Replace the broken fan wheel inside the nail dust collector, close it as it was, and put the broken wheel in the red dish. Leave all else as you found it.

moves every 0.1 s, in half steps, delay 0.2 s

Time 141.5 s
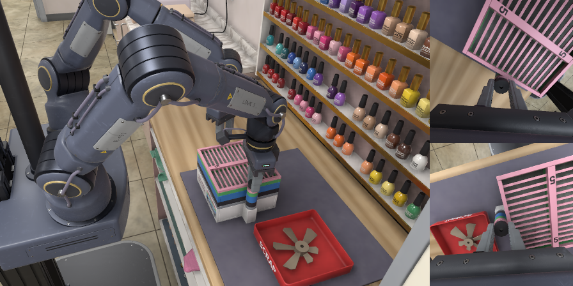C537 R526658411499600501493499600025e478557367 L510658460501600500424501435026e443558458

R498498501498608501500 L498498501498608501500
R498498501498606501500 L497498499498606501500
R498498501500606500500 L496498500498606501500
R498498501500606500500 L496498500498606501500
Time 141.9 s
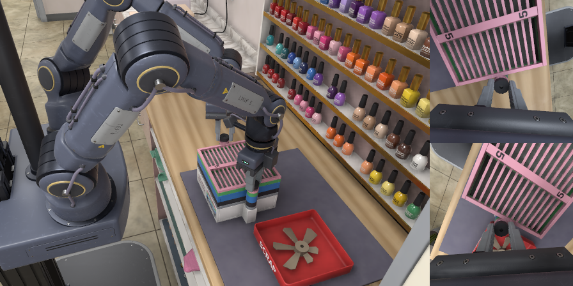C537 R526658411500600502567499574025e476555371 L510658460501600500401501510026e445556467

R498498501498606501500 L496498500498606501500
R498498501498608501500 L496498500499606503500
R498498501500610500500 L496498500499608503500
R498498501500608500500 L496498500500608500500
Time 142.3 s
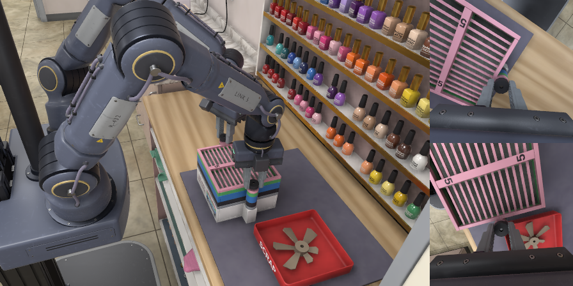C537 R526658411501600501600499503025e474552375 L510658460500600499438501579026e446556476

R498498501500606500500 L496498500500606500500
R498498501500606500500 L494498501500606500500
R498498501500608500500e496494534 L495498503501608502500
R498498501500608500500 L495498503501608502500
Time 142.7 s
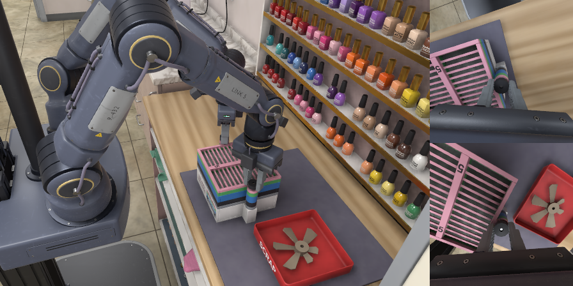C537 R526658411502600500571499430025e472550381 L510658460500600500514500599026e449557484

R498498501500608500500 L495498503501608502500
R498498501500606500500 L495498503500606500500
R498498501500608500500 L495498503500608500500
R497498499500608500500 L495498503501608502500
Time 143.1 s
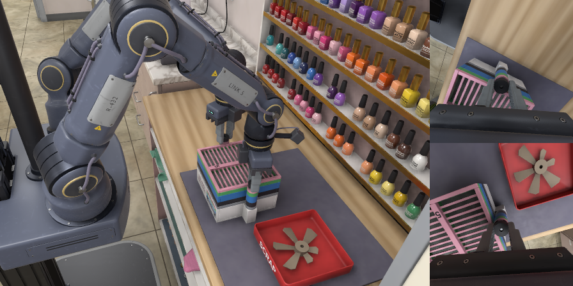C537 R526658411501600499499499400025e471549387 L510658460500600500581500559026e451559491

R497498499500606500500 L497498502501606502500
R497498499500606500500 L497498504500606500500
R498498501500608500500 L497498504500606500500
R498498501500608500500 L497498504500608500500
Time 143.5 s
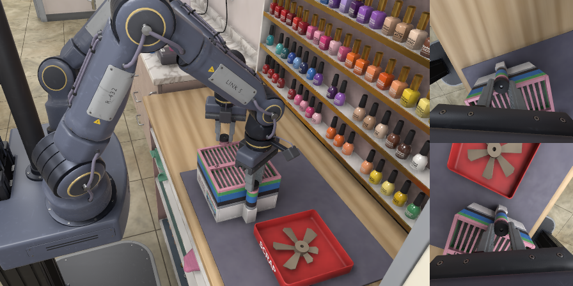C537 R526658411500600499427499431025e469548394 L510658460500600501598500482026e452562498

R498498501500608500500 L497498504500608500500
R498498501500606500500 L497498504500606500500
R498498501500606500500 L497498504500606500500
R498498501500608500500 L498498501500608500500
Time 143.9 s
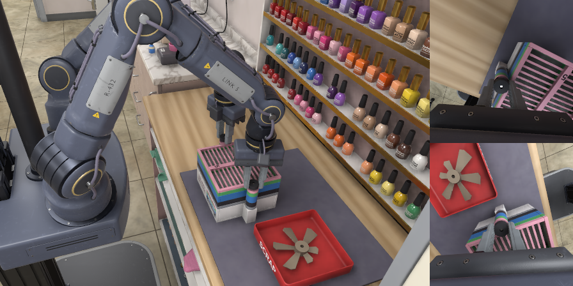C537 R526658411499600499400499505025e468549401 L510658460501600501555500416026e454566504

R498498501500608500500 L498498501500608500500
R498498501500606500500 L498498501500606500500
R498498501500578500500 L498498501500580500500
R498498501500536500500 L498498501500536500500
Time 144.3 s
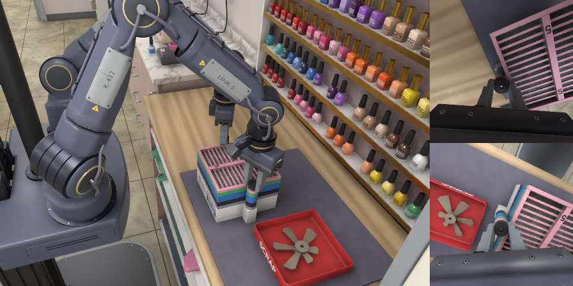C537 R526658411499600500435499576025e466550410 L510658460501600500478500402026e456570509

hold
L498498501500500500500
R498498501500498500510 L498498501500500500510
L498498501500500500509
R498498501500500500500
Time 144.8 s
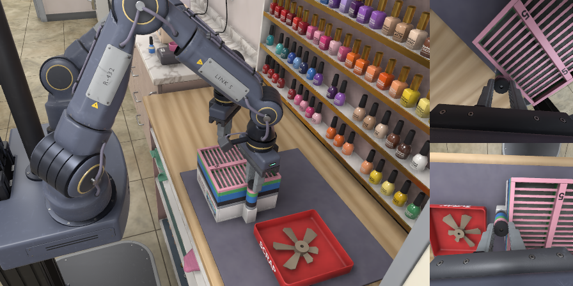C537 R526658411499600501457499590025e465551415 L510658460501600500453500412026e457572511

hold
hold
R496500497500472500500 L497500499500472500500
R496500497500428500500 L497500499500428500500
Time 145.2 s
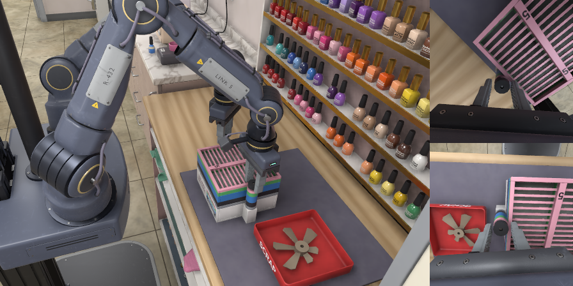C537 R527658412499600501457499590035e465551415 L510658460501600500453500412035e457572511

R497498499500402500500 L497498499500402500500
R498498501500396500500 L497498499500396500500
R498498501500392500500 L497498499500392500500
R497498499500392500500 L498498501500392500500
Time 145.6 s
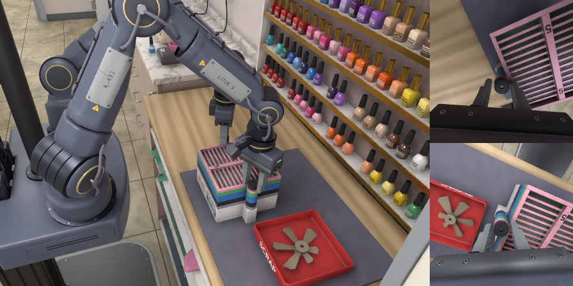C537 R526658411498600500422499563035e466550409 L510659460501600500496500400035e456570509

R497498499500392500500 L498498501500392500500
R497498499500394500500 L497498499501394502500
R500498500502394499500 L497498499501392502500
R498498501502394499500 L497498499502392499500
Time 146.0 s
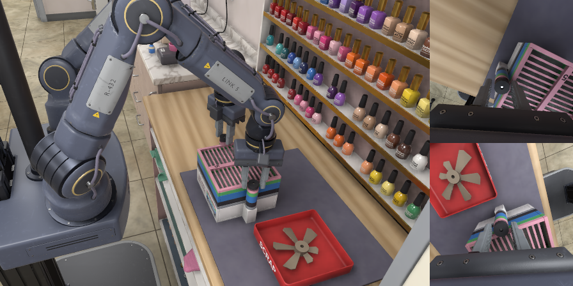C537 R526658411499600499401499487035e468549401 L510658460500600500569500428035e454565503

R497498499500392500500 L498498501502392499500
R497498499500394500500 L498498501500394500500
R498498501500394500500 L498498501500394500500
R498498501500392500500 L497500499500394500500
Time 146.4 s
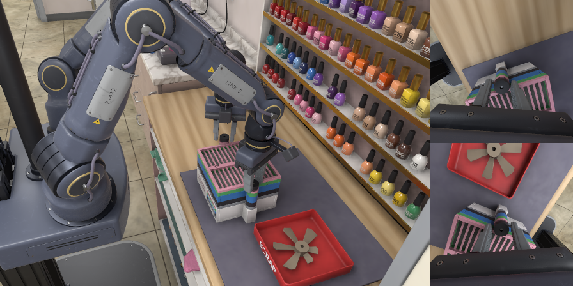C537 R526658411500600499441499419035e470548393 L510658460500600501600500501035e452562496

R498498501500392500500 L497500499500392500500
R498500501500396500500 L497498502500394500500
R498500501500394500500 L498498501500394500500
R496498500500392500500 L497498499500392500500
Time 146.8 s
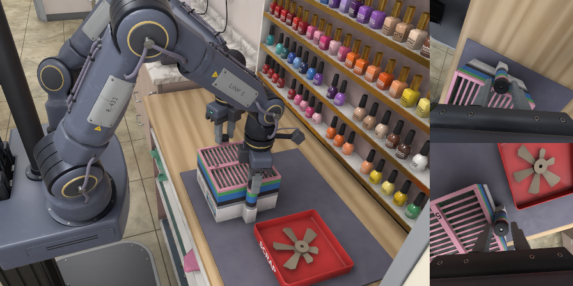C537 R527658411501600500518499402035e471549386 L510659460499600500569501573035e450559490

R496498500500392500500 L497500499501392502500
R498498501500394500500 L497500502501394502500
R499498503500394500500 L498498501502394499500
R498498501500392500500 L498498501502392499500
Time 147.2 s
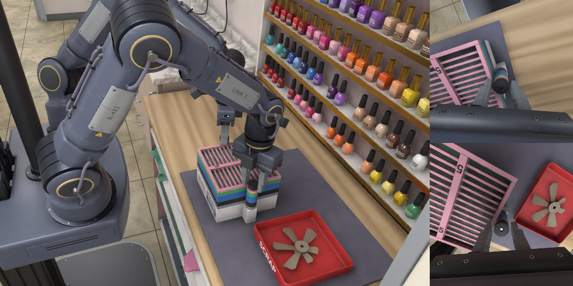C537 R526658411501600500583500444035e473551380 L510658460499600499495501600035e448557483

R497498499502392499500 L498498501500394500500
R498498501502394499500 L498498501499394498500
R497498502499392498500 L498498501500392500500
R497498502499392498500 L497500502500392500500
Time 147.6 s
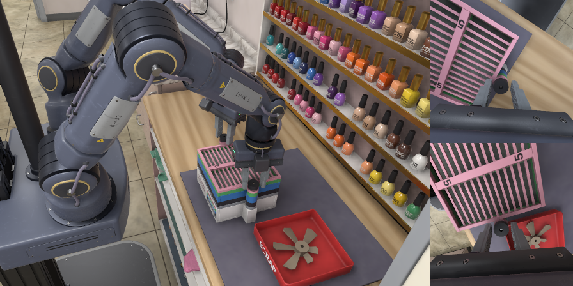C537 R526658411500600501598500521035e475553375 L510658460499600499425500566035e447556475

R497500499500392500500 L498500501502394499500
R497500499500392500500 L498498501502392499500
R498498501500394500500 L498498501500394500500
R497498502500392500500 L497498502500392500500
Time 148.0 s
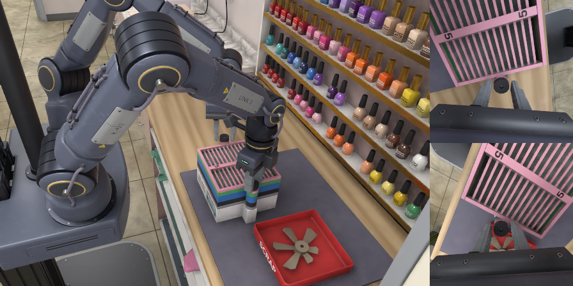C537 R526658411500600501552499586035e476555370 L510659460500600499400500491035e445556466

R497498502500394500500 L497500502500394500500
R498498501500394500500 L498498501500394500500
R498498501500422500500 L498498501502422499500
R498498501500466500500 L498498501501466497500
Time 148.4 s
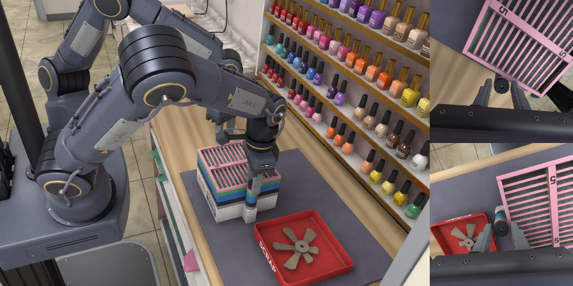C537 R526658411499600500474499597035e478558366 L510658460500600500438500422035e443558457

hold
hold
R497498502500500500465 L498498501500502500465
hold
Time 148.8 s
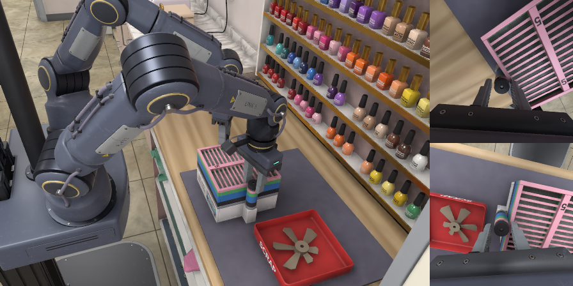C537 R526658411499600500442499581035e479559365 L510658460501600500469500405035e442559453

hold
hold
hold
hold
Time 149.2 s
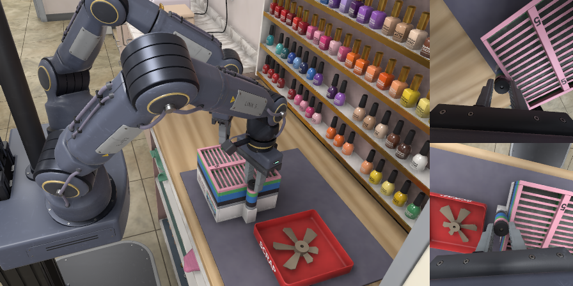C537 R526658411499600500442499581026e479559365 L510658460501600500469500405025e442559453

hold
R498498501500528500500 L497500502500528500500
R498500501500572500500 L497500502500570500500
R498500501500600500500 L497500502500598500500
R498500501500606500500 L497500502500606500500
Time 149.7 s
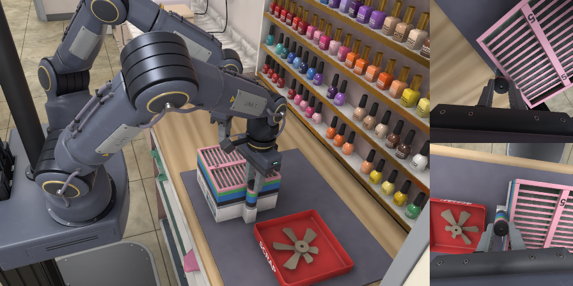C537 R526658411498600500455499589026e479559365 L510658460501600500454500411025e442559454

R498500501500610500500 L497500502500610500500
R498500501500608500500 L497500502500608500500
R498500501500606500500 L497500502500606500500
R498500501500608500500 L497500502500608500500
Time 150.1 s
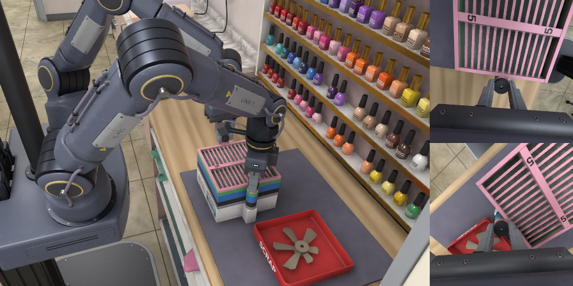C537 R526658411499600501532499595026e477556369 L510658460501600499405500470025e444556463

R498500501500606500500 L497500502500606500500
R498500501500608500500 L497500502500608500500
R498500501500606500500 L497500502500606500500
R498500501498608501500 L497500502500608500500
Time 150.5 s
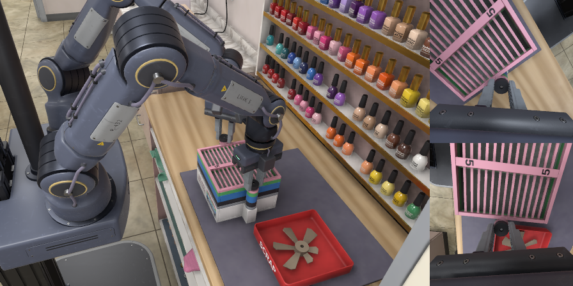C537 R526658411500600502591499542026e475553373 L510658460500600499412501548025e446556472

R498500501498610501500 L497500502500608500500
R498500501500608500500 L497500502500608500500
R498500501500606500500 L497500502500606500500
R498500501500608500500 L497500502500608500500
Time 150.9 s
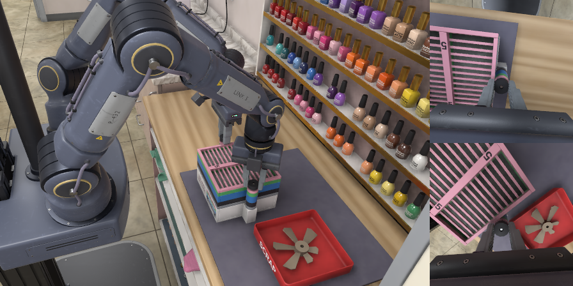C537 R526658411501600501593499464026e473551378 L510658460500600499474500596025e448556480

R498500501500608500500 L497500502500608500500
R498500501500608500500 L497500502500608500500
R498500501500608500500 L497500502500608500500
R498500501500606500500e495496537 L497500502500606500500
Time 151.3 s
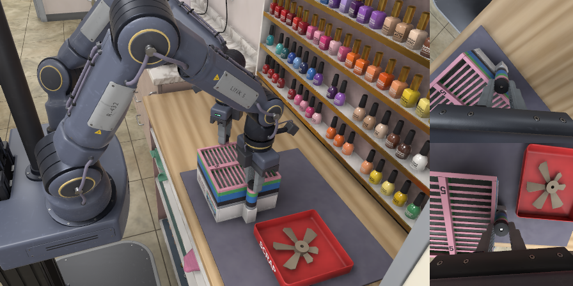C537 R526658411501600500538499408026e472550383 L510658460500600500552500585025e450558488

R498500501500606500500 L497500502500606500500
R498500501500606500500 L497500502500606500500
R497500499500608500500 L497500502500608500500
R497500499500608500500 L497500502500608500500
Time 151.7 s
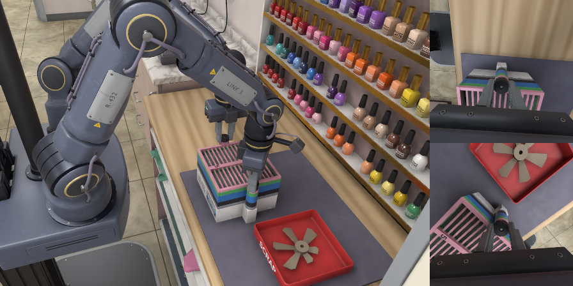C537 R526658411501600499460499408026e470549390 L510658460500600501598500522025e452561495

R497500499500608500500 L497500502500608500500
R497500499500608500500 L497500502500608500500
R497500499500608500500 L497500502500608500500
R498500501500606500500 L497500502500606500500
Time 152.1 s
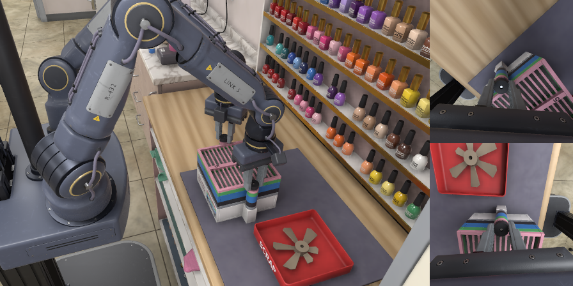C537 R526658411500600499406499466026e469548397 L510658460500600501583500444025e453564501

R498500501498606501500 L497500502500606500500
R498500501498608501500 L497500502500608500500
R498500501500606500500 L497500502500606500500
R498500501500606500500 L497500502500606500500
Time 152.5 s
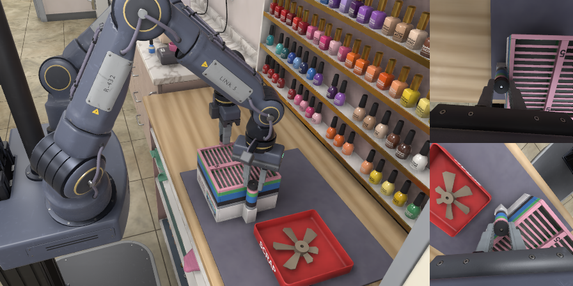C537 R526659411499600500411499545026e467549406 L510659460501600500517500402025e455568507

R497500499500580500500 L497500502500580500500
R497498499500536500500 L497500502500538500500
hold
hold
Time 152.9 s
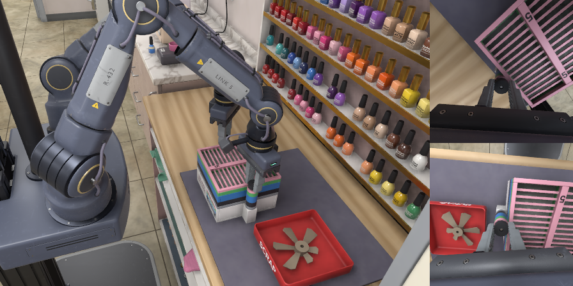C537 R526659412499600500455499589025e466551414 L510659460501600500455500411025e457572511

hold
L498498501
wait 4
R497498502500500500540 L498498501500500500540
R497498502500500500540 L498498501500500500540
R497498502500500500540 L498498501500500500540
R497498499500500500540 L498498501500500500540
